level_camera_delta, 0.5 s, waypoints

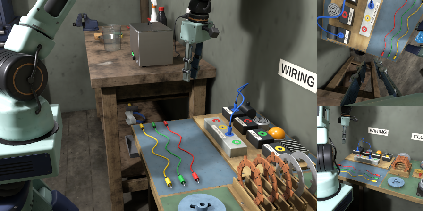R 107 332 1052, -10 99 8, -67 0 -74, 30. Base. Camera 516, 0 39 92, 100 1 0

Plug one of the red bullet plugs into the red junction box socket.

R443545470541540533508
